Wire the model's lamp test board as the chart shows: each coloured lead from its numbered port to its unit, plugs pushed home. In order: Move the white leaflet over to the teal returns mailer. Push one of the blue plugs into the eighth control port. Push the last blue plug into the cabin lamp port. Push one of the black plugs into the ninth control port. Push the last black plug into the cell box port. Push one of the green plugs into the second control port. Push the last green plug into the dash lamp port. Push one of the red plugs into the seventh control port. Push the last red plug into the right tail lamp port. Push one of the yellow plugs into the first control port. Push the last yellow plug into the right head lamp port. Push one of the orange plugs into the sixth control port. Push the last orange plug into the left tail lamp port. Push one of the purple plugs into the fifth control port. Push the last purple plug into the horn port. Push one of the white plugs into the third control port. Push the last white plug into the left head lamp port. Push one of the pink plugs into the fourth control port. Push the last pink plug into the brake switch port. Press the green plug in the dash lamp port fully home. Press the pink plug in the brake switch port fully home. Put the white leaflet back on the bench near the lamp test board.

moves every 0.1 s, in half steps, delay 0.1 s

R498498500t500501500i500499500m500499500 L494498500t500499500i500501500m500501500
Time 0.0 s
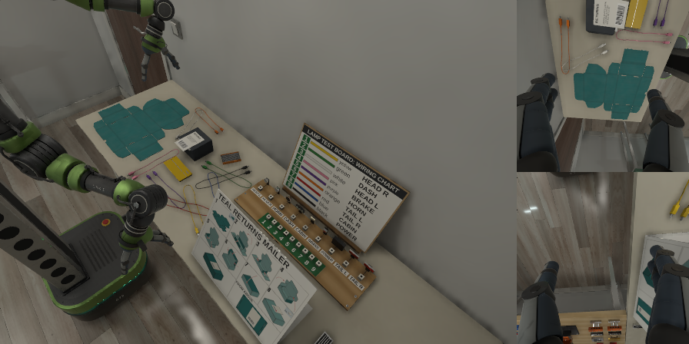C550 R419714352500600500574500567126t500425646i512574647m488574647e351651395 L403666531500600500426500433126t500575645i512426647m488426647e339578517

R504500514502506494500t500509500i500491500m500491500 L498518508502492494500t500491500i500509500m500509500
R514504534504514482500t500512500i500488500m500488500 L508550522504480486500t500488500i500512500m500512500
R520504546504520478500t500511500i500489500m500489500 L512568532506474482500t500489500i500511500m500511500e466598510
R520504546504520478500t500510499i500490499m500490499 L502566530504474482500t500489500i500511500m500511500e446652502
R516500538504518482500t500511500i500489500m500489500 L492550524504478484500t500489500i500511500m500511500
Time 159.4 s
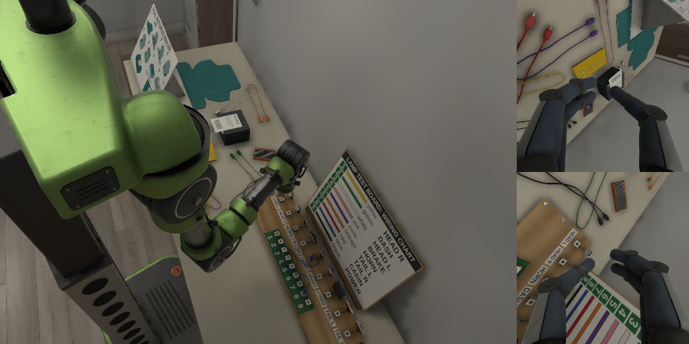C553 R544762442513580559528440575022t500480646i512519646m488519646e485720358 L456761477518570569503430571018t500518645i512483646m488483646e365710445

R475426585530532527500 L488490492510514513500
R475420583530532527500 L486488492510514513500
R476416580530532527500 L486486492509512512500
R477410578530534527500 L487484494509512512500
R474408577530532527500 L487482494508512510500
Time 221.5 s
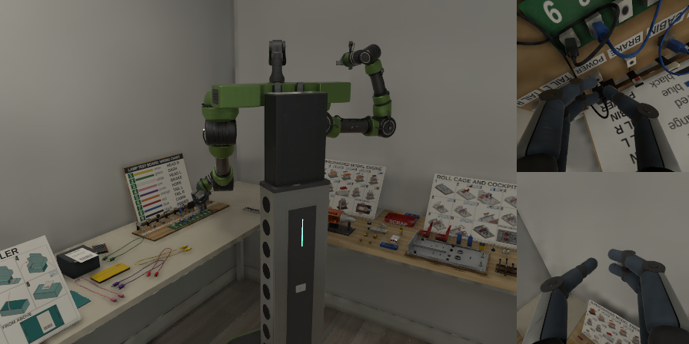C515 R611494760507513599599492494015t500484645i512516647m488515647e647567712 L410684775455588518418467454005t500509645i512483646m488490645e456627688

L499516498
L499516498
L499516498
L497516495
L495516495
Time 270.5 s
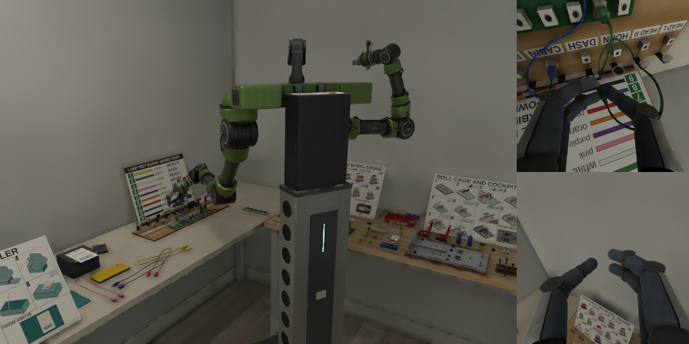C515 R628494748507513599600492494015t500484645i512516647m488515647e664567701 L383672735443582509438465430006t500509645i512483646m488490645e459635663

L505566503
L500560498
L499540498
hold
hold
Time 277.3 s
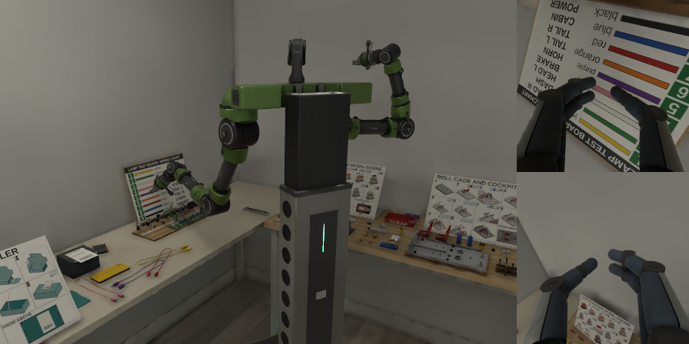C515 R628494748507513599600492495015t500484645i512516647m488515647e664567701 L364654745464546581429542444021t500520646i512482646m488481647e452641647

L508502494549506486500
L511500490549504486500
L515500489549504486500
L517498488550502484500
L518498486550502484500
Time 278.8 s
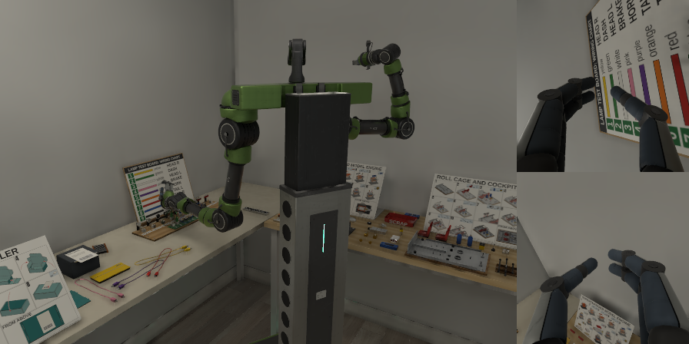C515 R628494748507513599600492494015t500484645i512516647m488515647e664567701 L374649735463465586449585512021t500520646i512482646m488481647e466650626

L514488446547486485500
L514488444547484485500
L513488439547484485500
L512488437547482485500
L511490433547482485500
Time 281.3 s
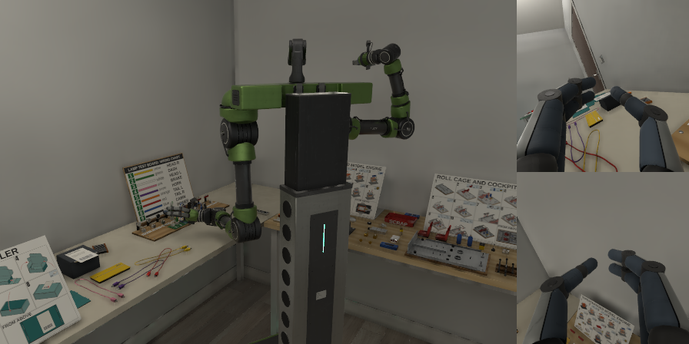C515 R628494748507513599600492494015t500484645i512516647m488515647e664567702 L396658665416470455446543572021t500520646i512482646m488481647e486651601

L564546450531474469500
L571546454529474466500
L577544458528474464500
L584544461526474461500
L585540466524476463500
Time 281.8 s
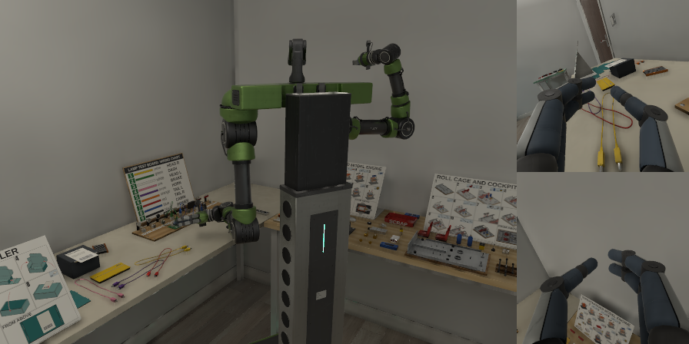C515 R628494748507513599600492494015t500484645i512516647m488515647e664567702 L410668656422499437443540571021t500520646i512482646m488481647e485650596

L564528477516482471500
L536516487508490484500
hold
hold
hold
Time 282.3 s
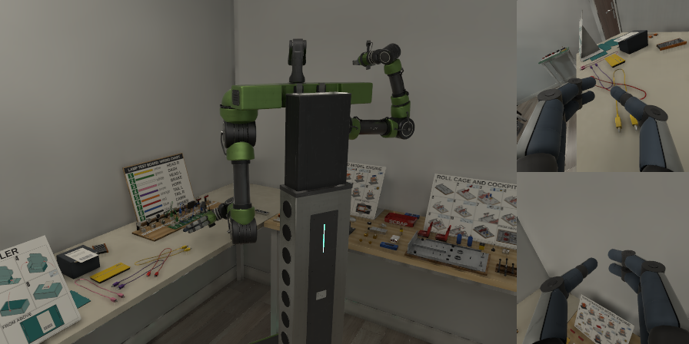C515 R628494748507513599600492494015t500484645i512516647m488515647e664567702 L420673652429516431442543570021t500520646i512482646m488481647e484650594

hold
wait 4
B502501503
B506503513
L496502499 B513507528
B519511544
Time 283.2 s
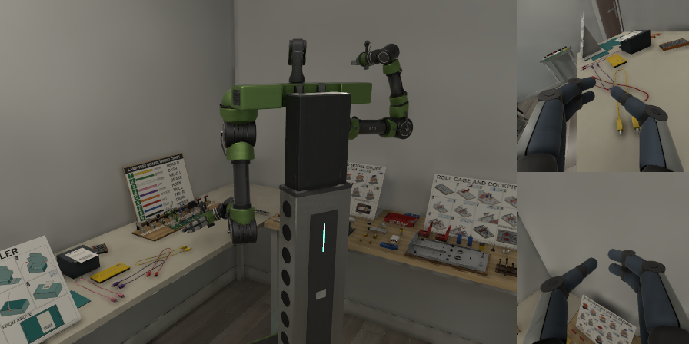C515 R625494750504513599600492497015t500484645i512516647m488515647e662567704 L418673650431516430441543568021t500520646i512482646m488481647e483650594

B525515557
B529518567
B533520573
B534521577
B534521577
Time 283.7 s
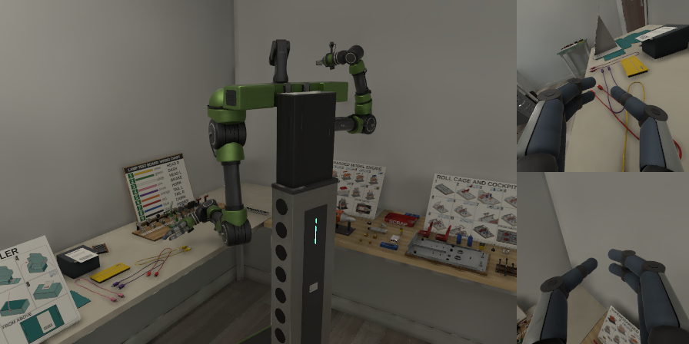C515 R579494775482513598598492519015t500484645i512516647m488515647e630567735 L399673631448516416427543553021t500520646i512482646m488481647e477650590

B532521574
B529519567
B525516558
B520511545
B513507531
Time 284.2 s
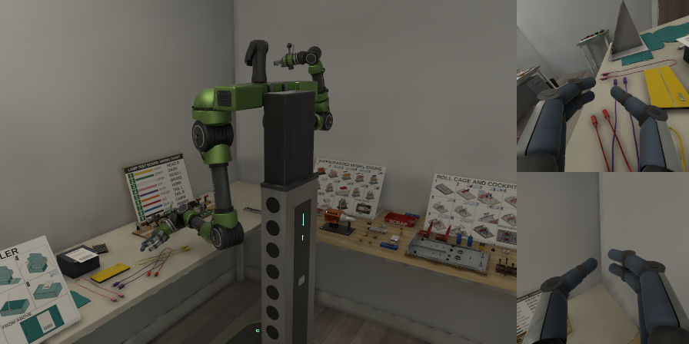C515 R524494788460513591591492541015t500484645i512516647m488515647e582567762 L385674606470516406417543535021t500520646i512482646m488481647e470650585

B506503515
hold
hold
hold
hold
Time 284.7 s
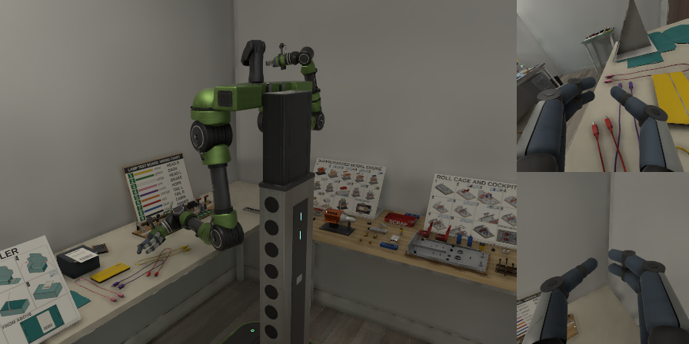C515 R517494789456513589589492545015t500484645i512516647m488515647e571567767 L384673602473516405415543531021t500520646i512482646m488481647e468650583

hold
hold
hold
hold
L504516501511496497500t500499500i500501500m500502500
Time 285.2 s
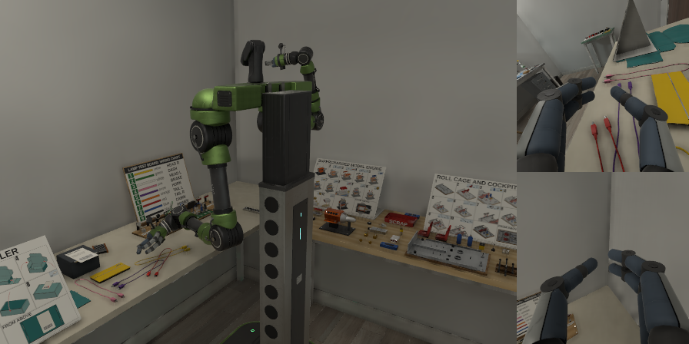C515 R516494789456513589589492545015t500484645i512516647m488515647e571567767 L383673602473516405415543531021t500520646i512482646m488481647e468650583

L505532503523494491500t500496499i500502500m500503499
L507546506532490487500t500499500i500499500m500501500
L509552506537490485500i500501500
R499498496 L511552507539488485500
L511550507536490487500i500501500
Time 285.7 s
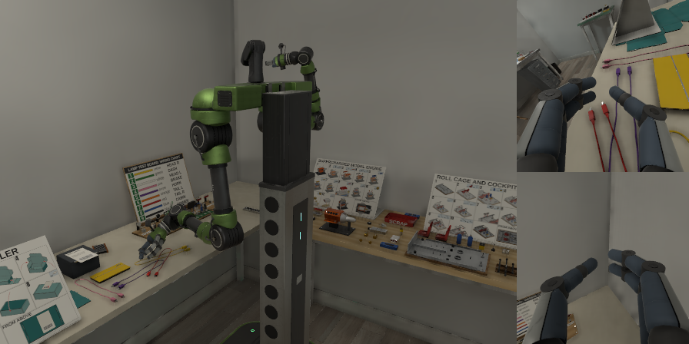C515 R516494789456513589589492545015t500484645i512516647m488515647e571567767 L385681603479533408416543534018t500518645i512482646m488483647e468650584

L507536504527492490500
hold
hold
hold
hold
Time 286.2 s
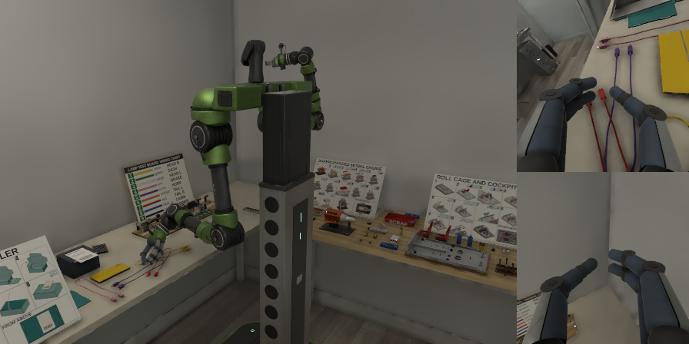C515 R516494789456513589589492545015t500484645i512516647m488515647e571567767 L386687604485547413417542537018t500518646i512483646m488483647e469650585

hold
L503518488
L506536477
L508542469
L508536467
L506526477
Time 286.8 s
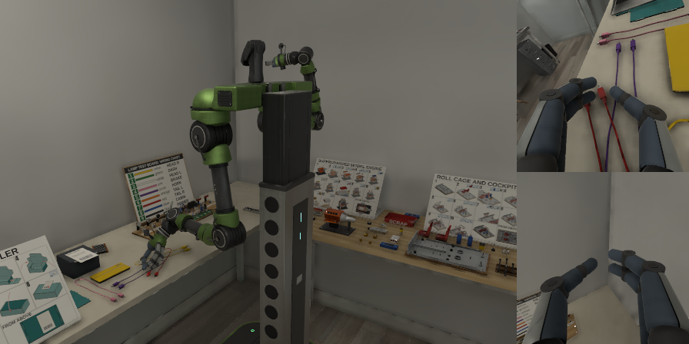C515 R516494789456513589589492545015t500484645i512516647m488515647e571567767 L387691601485547413417542536018t500518646i512483646m488483647e471649584

L504520484
L502518492
L501514496
L501512496
hold
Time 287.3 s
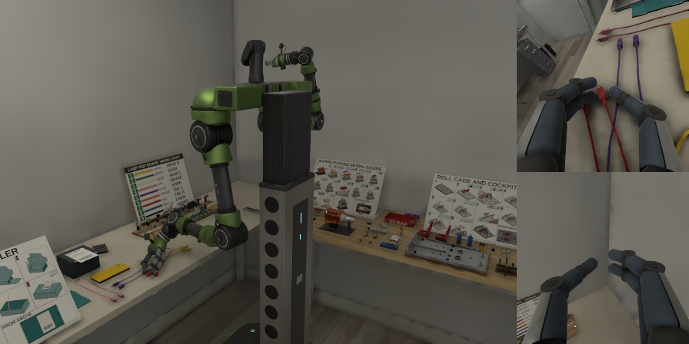C515 R517494789456513589589492545015t500484645i512516647m488515647e571567767 L387694599485546413417542537017t500517645i512483646m488483647e472649583

hold
Lt500503501
Lt500504501
L503508495501500496500
Lt500505502
hold
Lt500501501m500509500
Lt500491500m500519492
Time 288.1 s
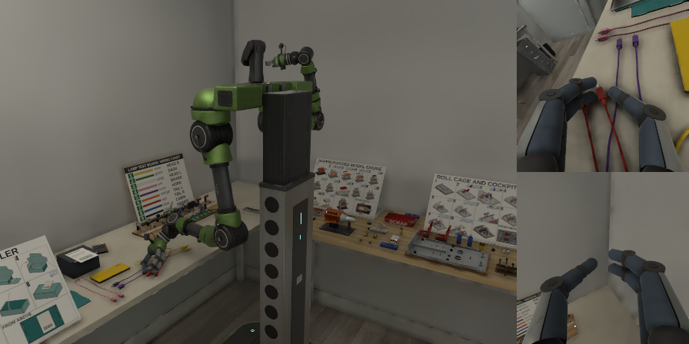C515 R517494789456513589589492545015t500484645i512516647m488515647e571567767 L387694599484547413417541537016t500516645i512483646m488483647e473649583

Lt500481495m500519492
hold
Lt500486495m500519490
Lt500489496
Lt500490496
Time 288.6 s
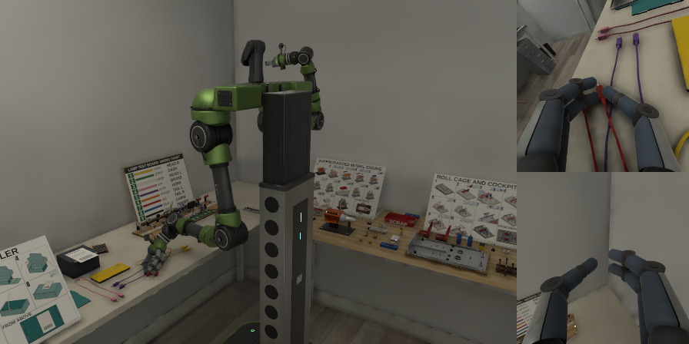C515 R516494789456513589589492545015t500484645i512516647m488515647e571567767 L387695599485547413417542537005t500508644i512483646m488489645e473649583

hold
Lt500490496
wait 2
L501488496
L501470496
L500442498
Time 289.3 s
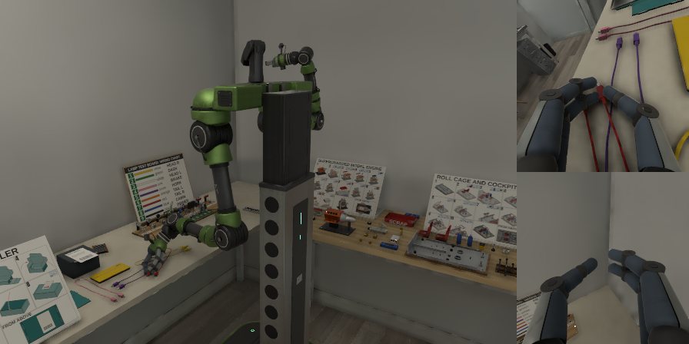C515 R517494789456513589589492545015t500484645i512516647m488515647e571567767 L388694599485547413417542537005t500509645i512483646m488490645e473649583

L498416501500498500500
L490392514500486502500
L481376526500472502500
L474366539500464506500
L474364547501462511500
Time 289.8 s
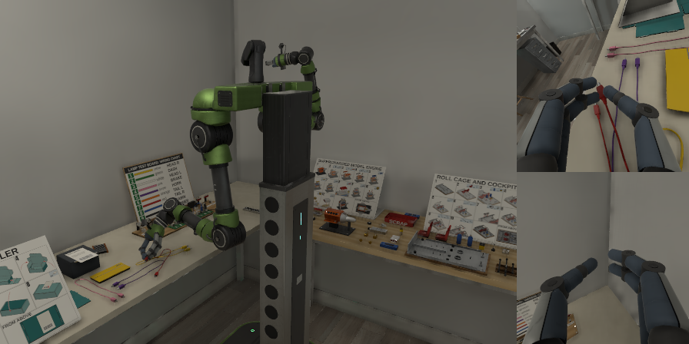C515 R517494789456513589589492545015t500484645i512516647m488515647e571567767 L386676601492547412414541530005t500509645i512483646m488490645e470650585

L479364552500466515500
L484364556501470521500
L489364559502476525500
L493364560505482530500
L499366562506488534500
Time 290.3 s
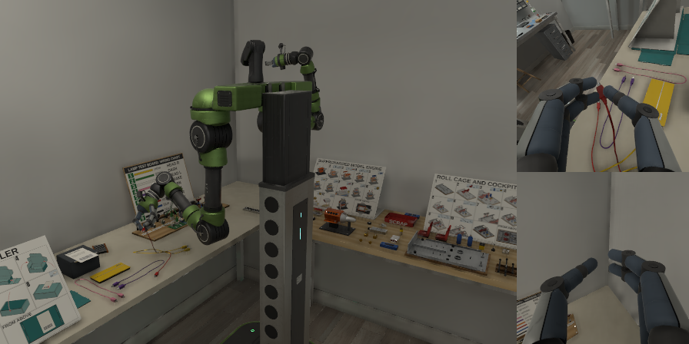C515 R516494789456513589589492545015t500484645i512516647m488515647e571567767 L382650612504548413405530512005t500509645i512483646m488490645e453652601

L505366563507492537500
L511368563507496539500
L515368564507502539500
L522370561507506539500
L524374560507510537500
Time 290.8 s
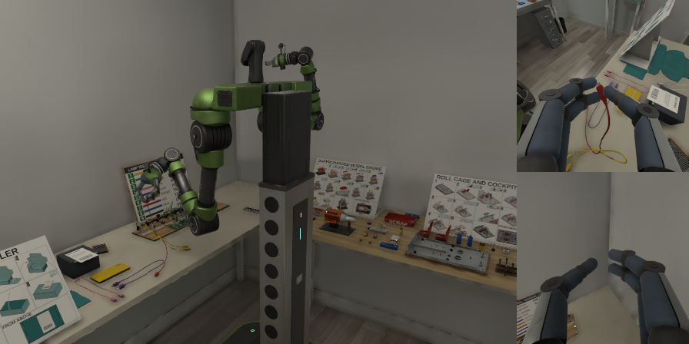C515 R516494789456513589589492545015t500484645i512516647m488515647e571567767 L383624625494553415401504510005t500509645i512483646m488490645e443649615

L527382554506512533500
L529392549503514528500
L528404542500514523500
L528414538499514518500
L525424533499514514500
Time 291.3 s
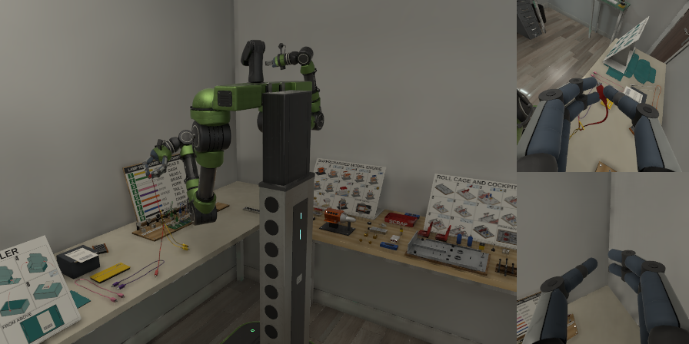C515 R516494789456513589589492545015t500484645i512516647m488515647e571567767 L388602636476552418403484518005t500509645i512483646m488490645e440645630

L523432531497514512500
L522440526498512510500
L519446523496512509500
L517452521496510507500
L516460518497508505500
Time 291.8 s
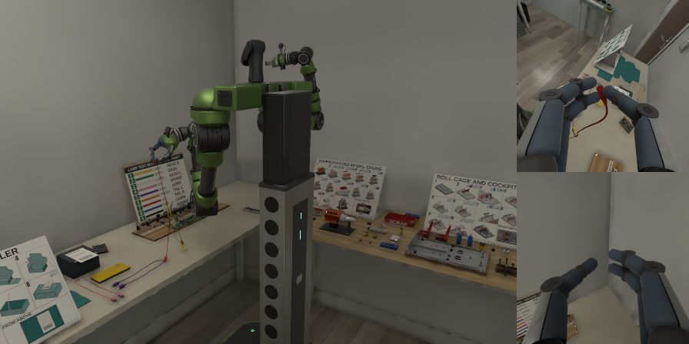C515 R516494789456513589589492545015t500484645i512516647m488515647e571567767 L392589643465549420407477527005t500509645i512483646m488490645e441641640

L512472511497506503500
hold
hold
hold
hold
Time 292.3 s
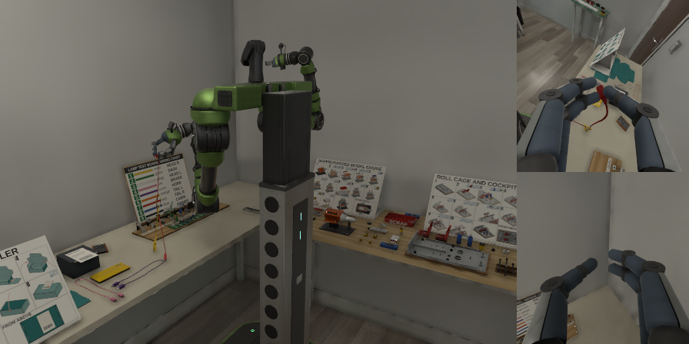C515 R516494789456513589589492545015t500484645i512516647m488515647e571567767 L393585645461547421408476531005t500509645i512483646m488490645e442639644

hold
hold
hold
hold
hold
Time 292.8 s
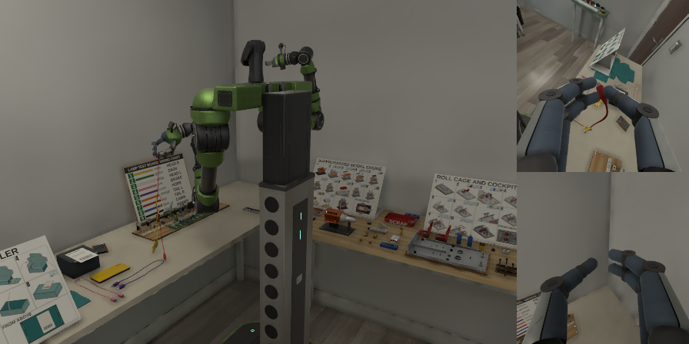C515 R516494789456513589589492545015t500484645i512516647m488515647e571567767 L393585645461546421408476531005t500509645i512483646m488490645e442639644

hold
hold
hold
hold
hold
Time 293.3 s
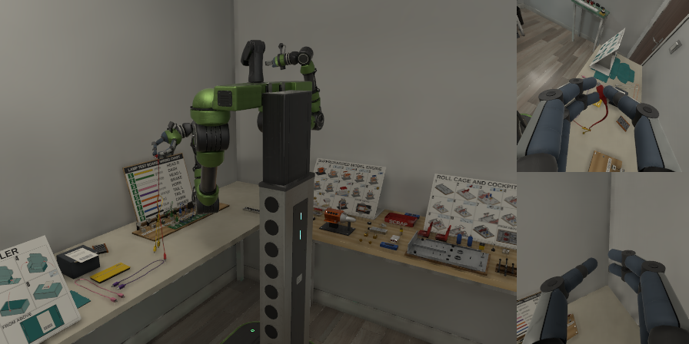C515 R516494789456513589589492545015t500484645i512516647m488515647e571567767 L393585645461546421408476531005t500509645i512483646m488490645e443639644

hold
hold
hold
hold
hold
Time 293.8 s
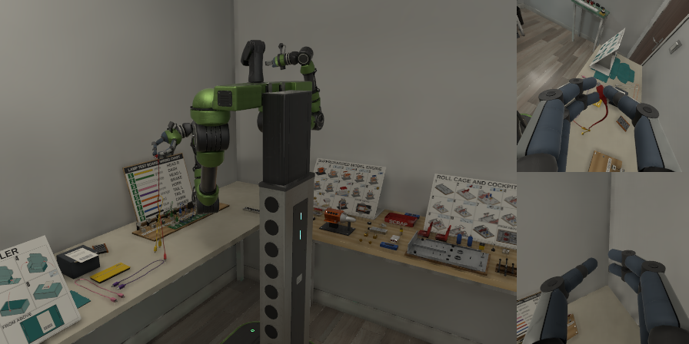C515 R516494789456513589589492545015t500484645i512516647m488515647e571567767 L393585645461546421408476531005t500509645i512483646m488490645e443639644

hold
hold
hold
hold
hold
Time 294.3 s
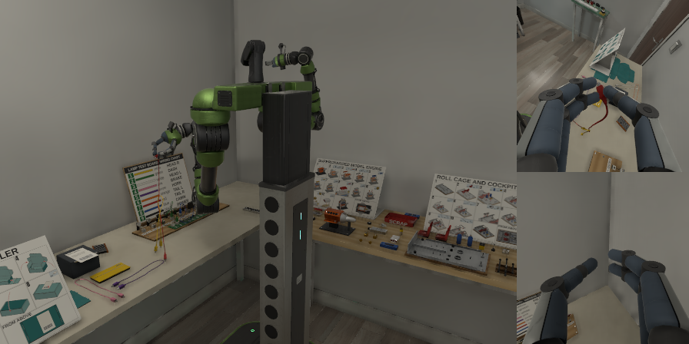C515 R516494789456513589589492545015t500484645i512516647m488515647e571567767 L393585645461546421408476531005t500509645i512483646m488490645e443639644

hold
hold
hold
hold
hold
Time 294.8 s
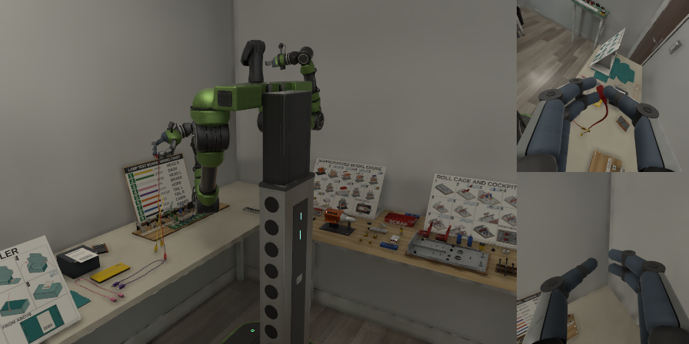C515 R516494789456513589589492545015t500484645i512516647m488515647e571567767 L393585645461546421408476531005t500509645i512483646m488490645e443639644

hold
hold
L500478498
L500458498
L500438498
L501432496
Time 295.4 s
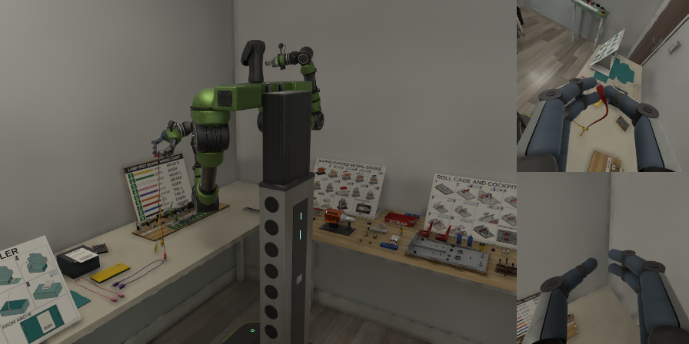C515 R516494789456513589589492545015t500484645i512516647m488515647e571567767 L393582645461547421408476531005t500509645i512483646m488490645e442637646

L501430496
L501430496
L499432496
L499432496
L501432494
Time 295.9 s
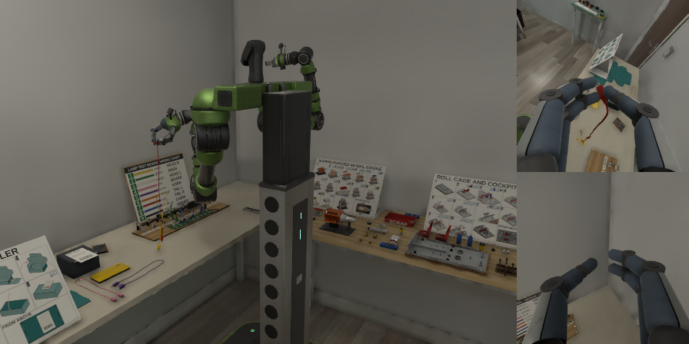C515 R516494789456513589589492545015t500484645i512516647m488515647e571567767 L393569645461547421408476531005t500509645i512483646m488490645e439629658

L501430496
L501430496
L501430496
L501432496
L501434496
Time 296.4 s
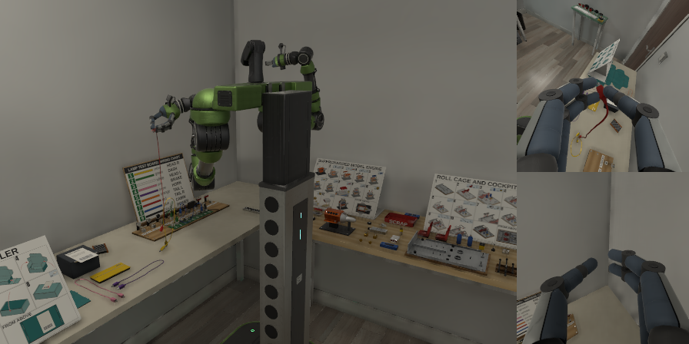C515 R516494789456513589589492545015t500484645i512516647m488515647e571567767 L393556645461547421408476531005t500509645i512483646m488490645e436618668

L501452496
hold
hold
hold
hold
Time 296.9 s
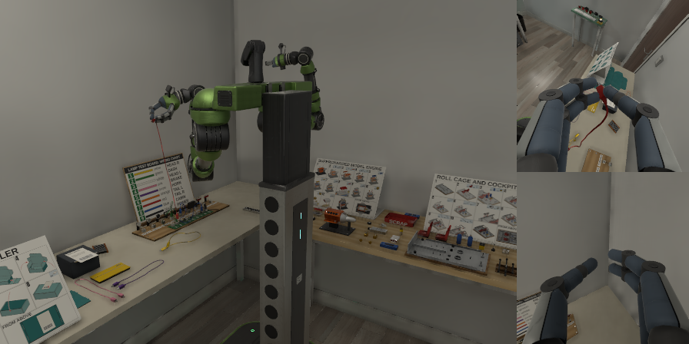C515 R516494789456513589589492545015t500484645i512516647m488515647e571567767 L393547645461547421408476531005t500509645i512483646m488490645e434611673

hold
hold
hold
hold
hold
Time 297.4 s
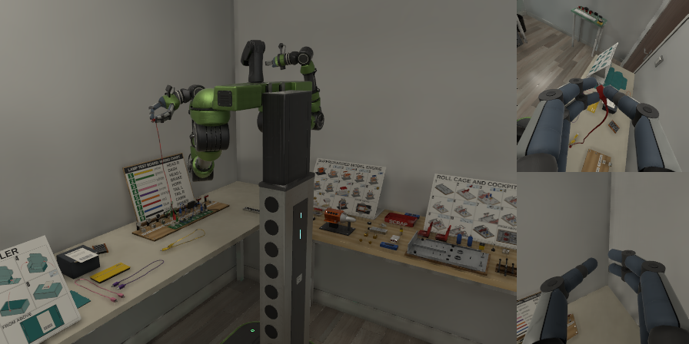C515 R516494789456513589589492545015t500484645i512516647m488515647e571567767 L393547645461547421408476531005t500509645i512483646m488490645e434611673

hold
hold
hold
hold
hold
